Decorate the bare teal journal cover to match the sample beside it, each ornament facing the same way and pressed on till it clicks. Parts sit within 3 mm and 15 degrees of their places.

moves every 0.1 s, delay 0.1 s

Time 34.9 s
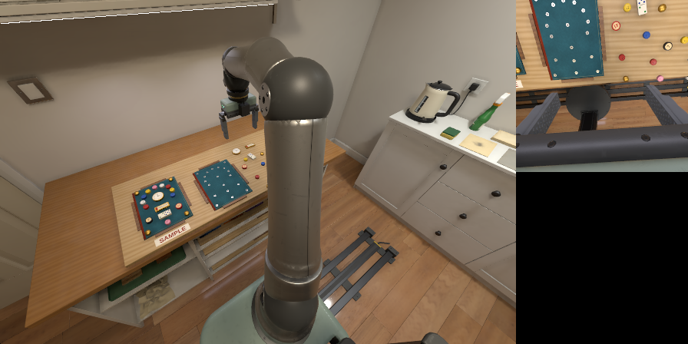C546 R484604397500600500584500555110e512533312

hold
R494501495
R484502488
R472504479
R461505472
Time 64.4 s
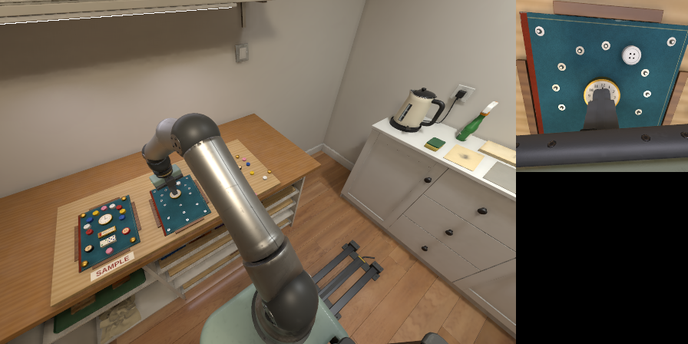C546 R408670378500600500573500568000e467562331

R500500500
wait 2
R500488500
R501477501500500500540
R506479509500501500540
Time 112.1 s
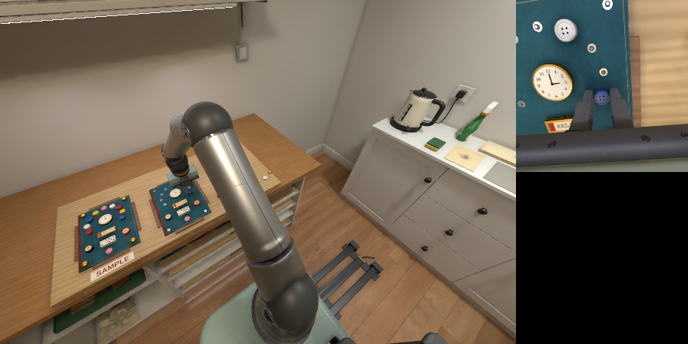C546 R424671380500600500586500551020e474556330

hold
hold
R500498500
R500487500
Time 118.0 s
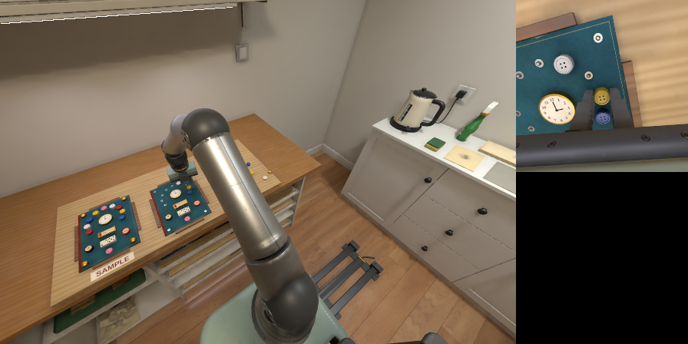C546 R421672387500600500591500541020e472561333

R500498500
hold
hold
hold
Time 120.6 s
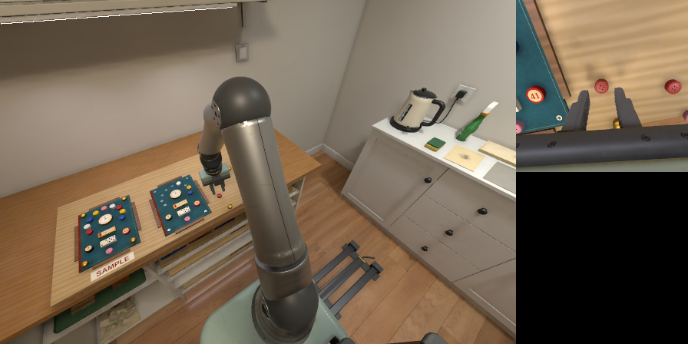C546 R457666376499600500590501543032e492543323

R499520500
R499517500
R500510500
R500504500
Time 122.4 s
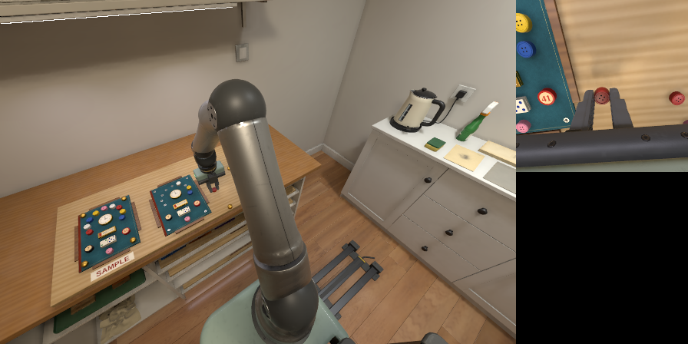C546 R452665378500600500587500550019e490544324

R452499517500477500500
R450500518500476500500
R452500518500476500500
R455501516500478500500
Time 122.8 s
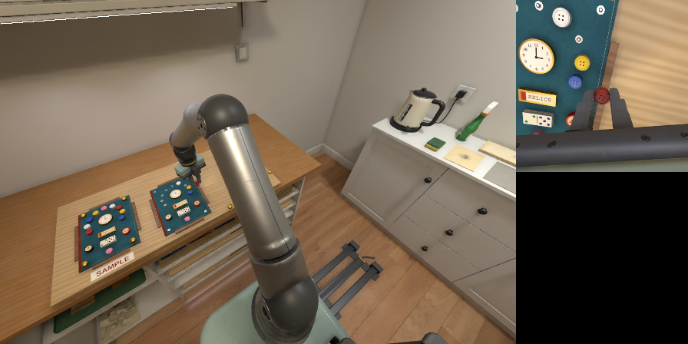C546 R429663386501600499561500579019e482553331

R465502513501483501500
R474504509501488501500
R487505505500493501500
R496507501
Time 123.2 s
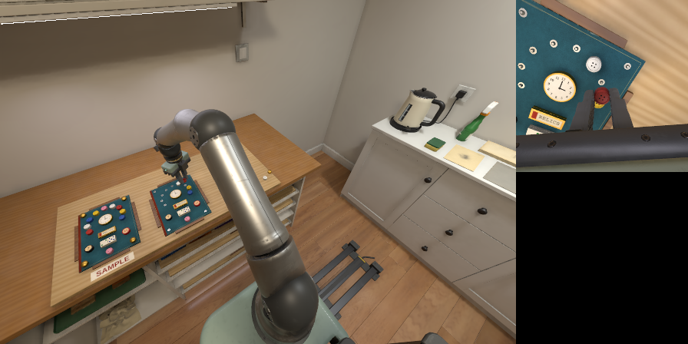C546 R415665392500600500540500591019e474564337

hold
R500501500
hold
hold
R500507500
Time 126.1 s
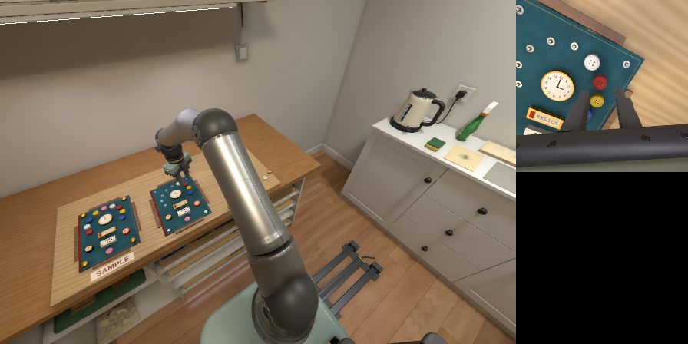C546 R417665391500600500542500591032e476564337

R545493492500514500500
R552496491500516500500
R554498490500517500500
R554500490500518500500
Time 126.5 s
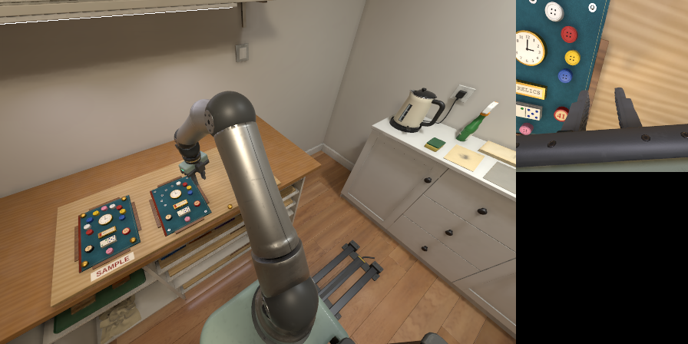C546 R439662387500600501562499578032e486552332

R554500490499518500500
R555499490499517499500
R554500490500517499500
R554500490500517500500
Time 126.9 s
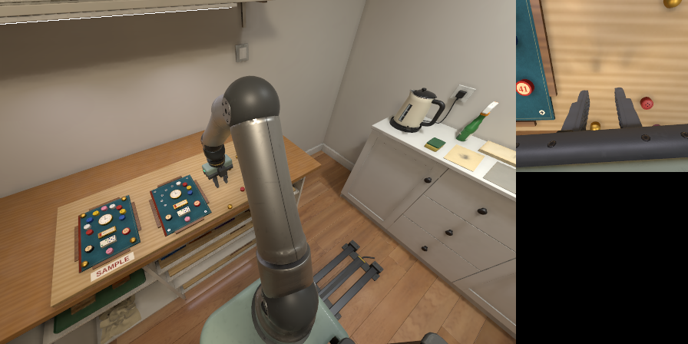C546 R463662383500600500581499558032e496543326

R554499490499517500500
R552499491499517500500
R548501491500516499500
R538503493500512499500
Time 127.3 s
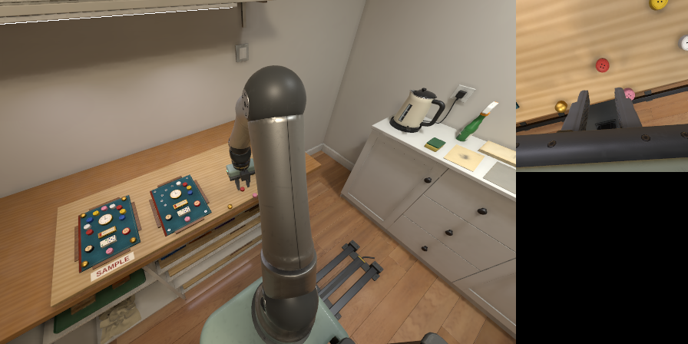C546 R486661378500600500594500535032e505538320

R527505495500508500500
R514509498500505500500
R505510499
R500507500
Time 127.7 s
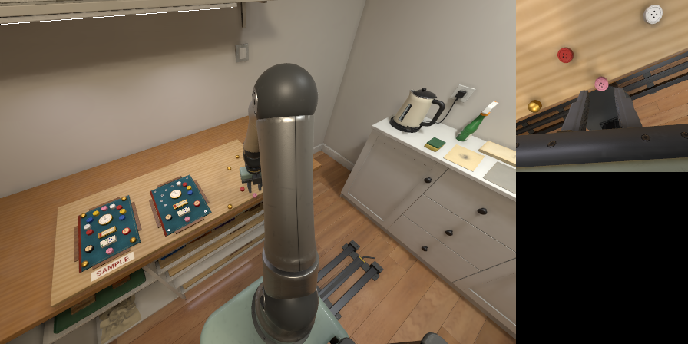C546 R496664376500600500597500524032e509537319

hold
hold
R499511500500497500500
R499522501499495500500
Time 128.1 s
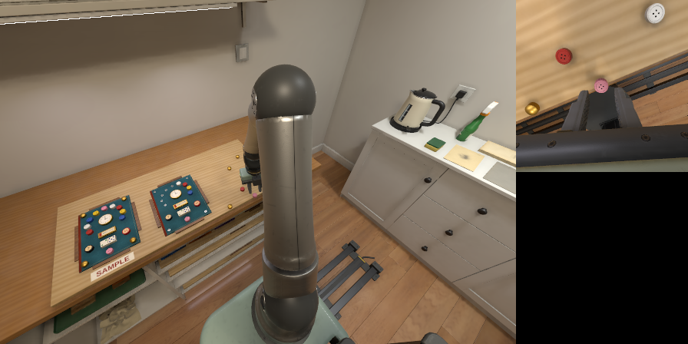C546 R496666377500600501597500525032e509537320

R499519501
R500510500
R500504500
hold
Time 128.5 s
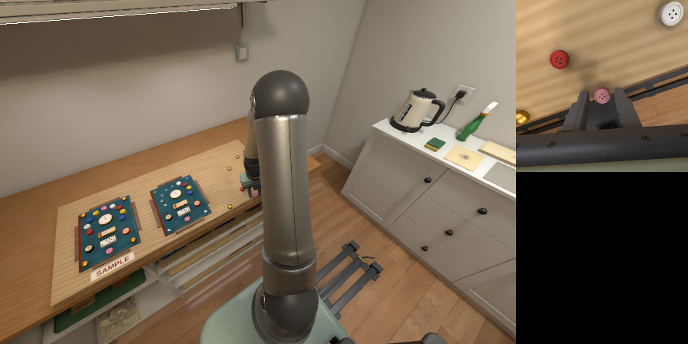C546 R496673377500600499596500528032e508541325

hold
R500500500500500500468
hold
hold
hold
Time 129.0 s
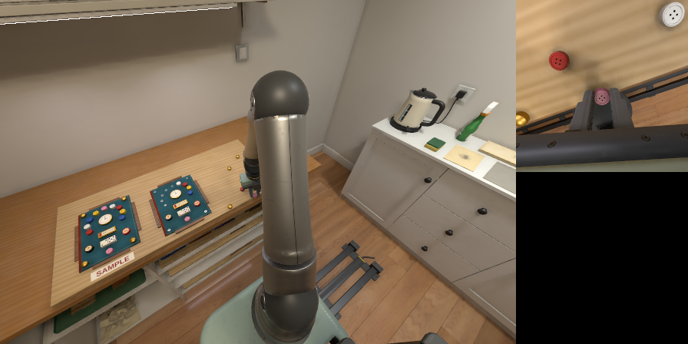C546 R496673377500600499596500528020e508541325

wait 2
R500486500
R498474500
R489478501501497500500
R478489503500493500500
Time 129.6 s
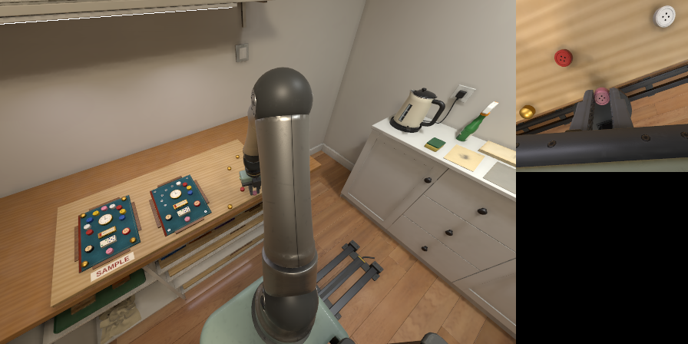C546 R496669377500600500596500528019e509538321

R464494505500489500500
R453496506500485500500
R447498508500484500500
R445499508500483501500
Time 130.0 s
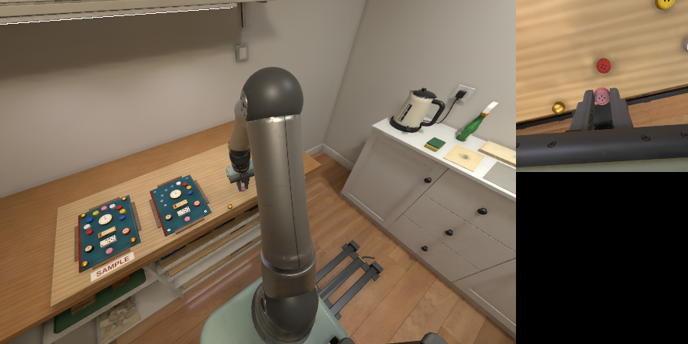C546 R481664379501600500590500544019e504539321

R444500507500483501500
R444500507500483500500
R444500508500483500500
R444501508500483501500
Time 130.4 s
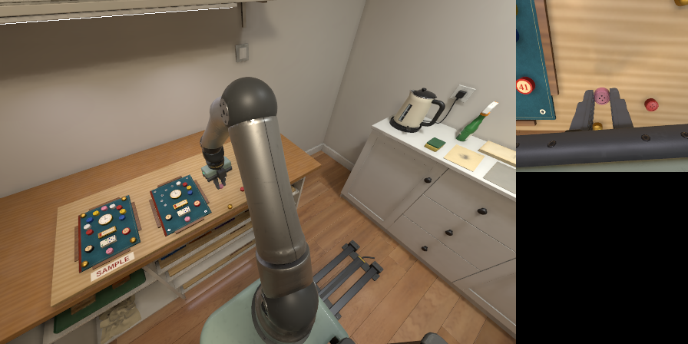C546 R456663382500600500575500566019e494545327

R445501508501483501500
R444500507501483500500e477523514
R444500507500483500500e476526514
R445501508500483500500
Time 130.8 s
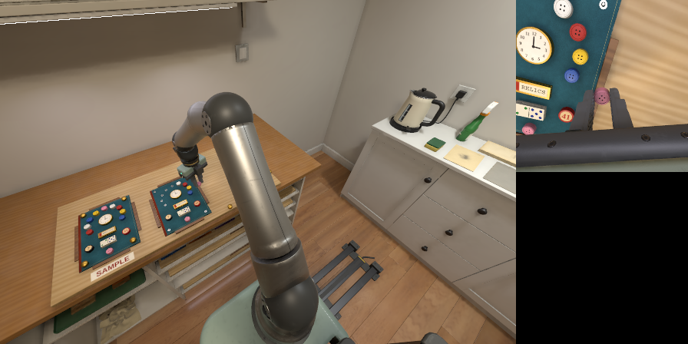C546 R431663386500600500555500583019e483554333

R447500507500483501500
R450500507500485501500
R461502506501488500500
R472505504501491500500
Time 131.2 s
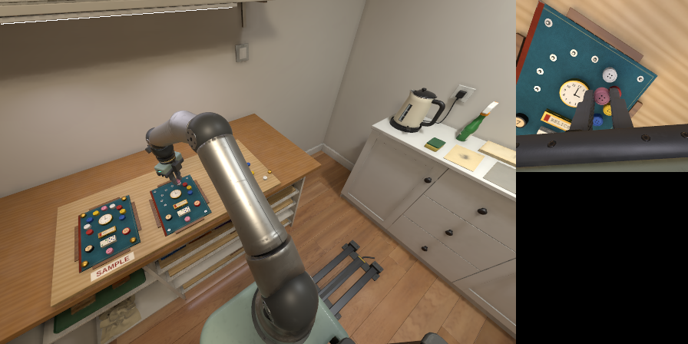C546 R410663389500600499535501594019e471568338

R486505502
R496506500
R500504500
hold
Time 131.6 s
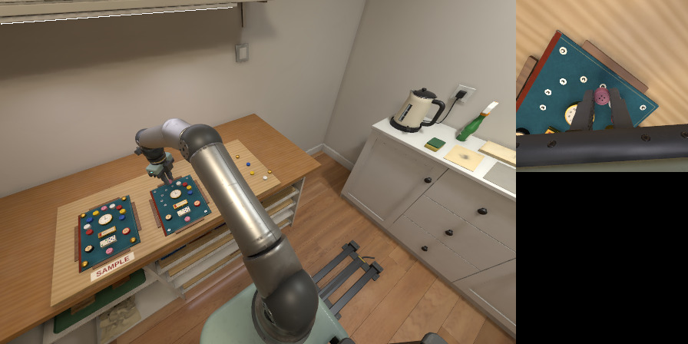C546 R399666390500600500525500597019e466574339

hold
hold
R501507501
R501514501
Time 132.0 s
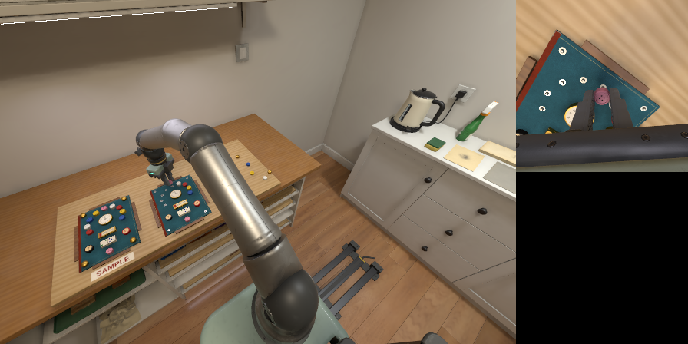C546 R399666390500600500525500597019e466574339

R501516501
R500513500
R500510500
R500508500
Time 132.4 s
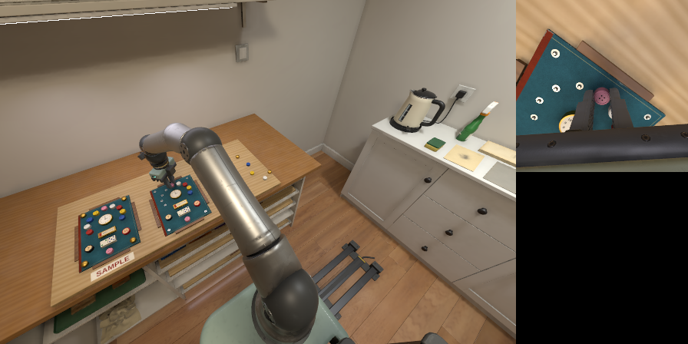C546 R400672391500600500525500597019e465577340

R500502500
R500496500
R500495500
hold
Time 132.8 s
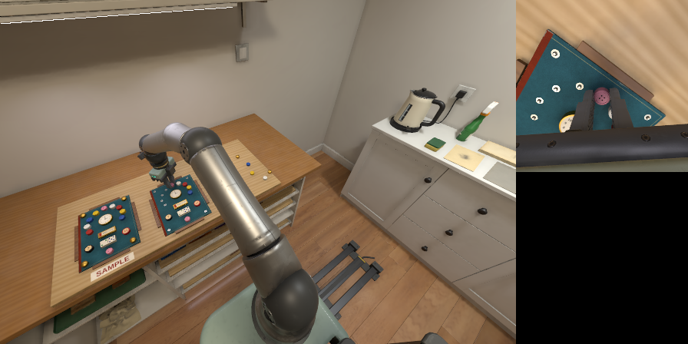C546 R400672391500600500525500597019e465576339

hold
hold
R500501500
R500504500499500501510
R500503500499500501507
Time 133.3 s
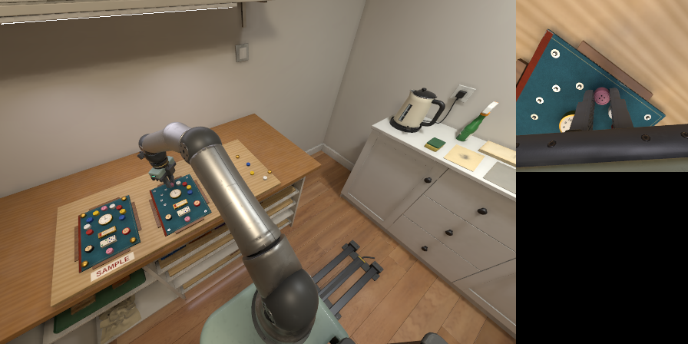C546 R400671391500600500525500597019e465576339

R500501500500500500500
hold
R500498500
R501487500
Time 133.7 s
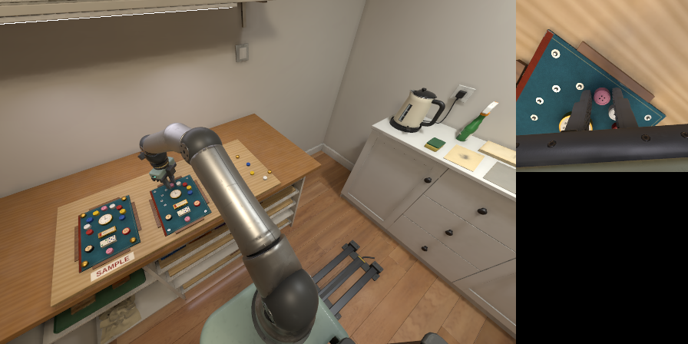C546 R400672391500600500525500597026e465577340

R502477500500499500506
R512479503
R525487506500498500500
R540491509500496500500
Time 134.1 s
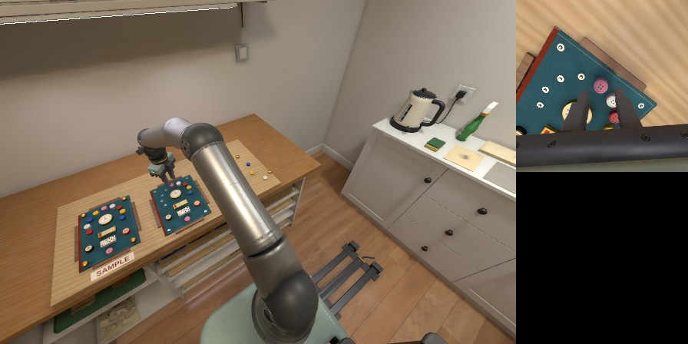C546 R402665391500600500524500597032e468572339

R551493511500495500500
R558496513500495500500
R561499514499495500500
R562500514499495500500
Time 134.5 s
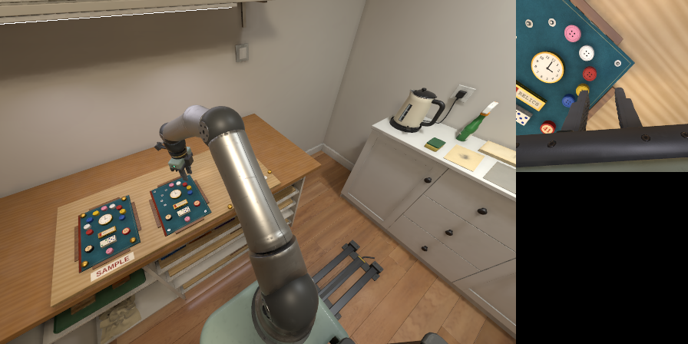C546 R423662396500600500517500599032e482562339

R562500514500494500500
R561500514500494499500
R562500514500495499500e537493502
R561501514500495500500
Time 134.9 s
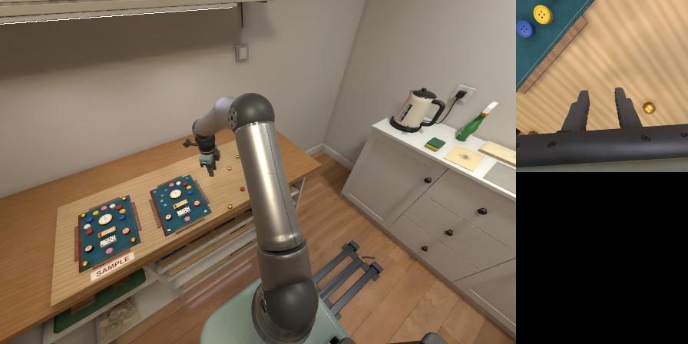C546 R451662402500600500508500600032e498556340

R562500514500494500500
R558500513500495500500
R554501512500495500500
R544503510500496500500
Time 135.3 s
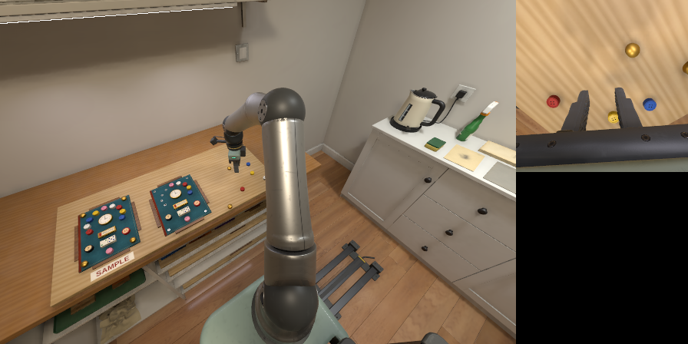C546 R478662408500600500500500600032e514554340

R531505507500498500500
R516508504500499499500
R505510501
R499507500
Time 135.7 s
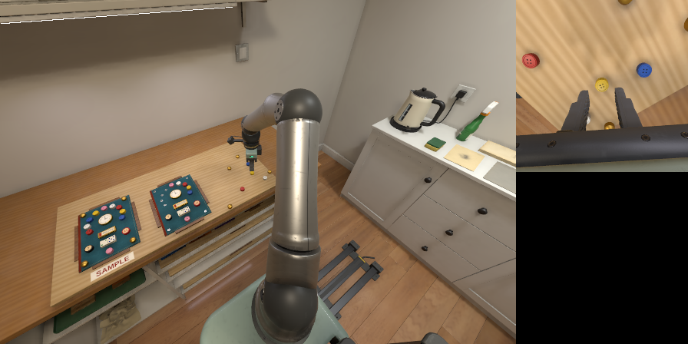C546 R493664411500600500496500600032e521555341

R500502500500500500500
hold
hold
R499511500
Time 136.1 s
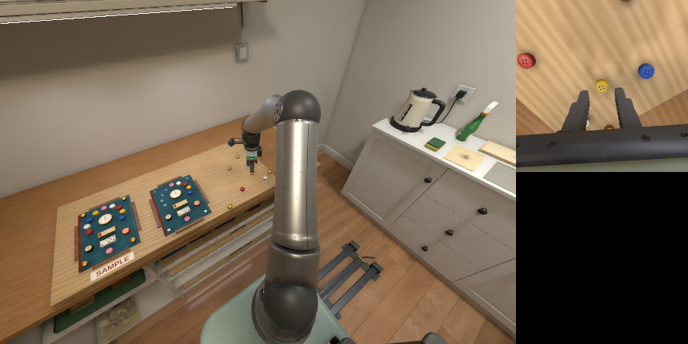C546 R493666411500600500496500600032e521556342

R499520499
R500518499
R500510500
hold
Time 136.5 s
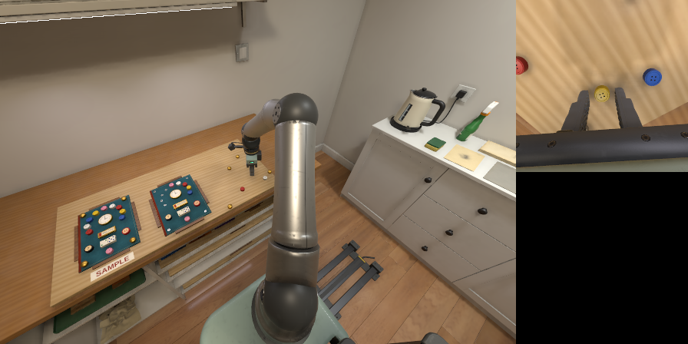C546 R493671411500600500496500600032e520558344

R500502500
R500500499500500500468
R500500500
hold
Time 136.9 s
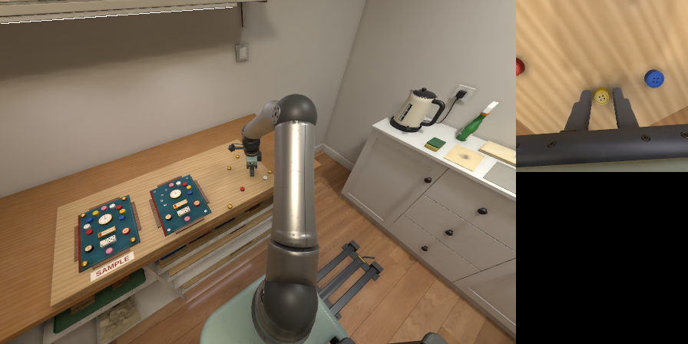C546 R493673411500600500496500600020e520559345

hold
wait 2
R500487500
R498475499
R489477497
